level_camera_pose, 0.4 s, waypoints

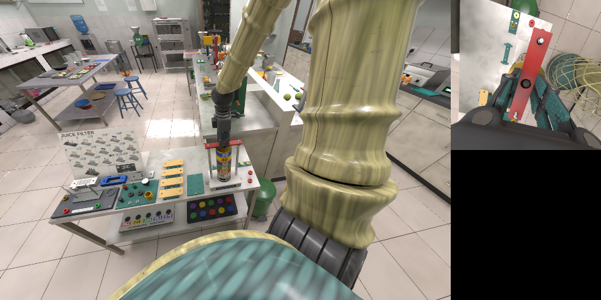R -9 476 552, 0 100 -1, 19 -1 -98, 30. Base. Head -41 44. Camera 803, 0 69 72, 100 0 0
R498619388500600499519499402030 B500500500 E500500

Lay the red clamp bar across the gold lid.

R498622388500600499519499402000
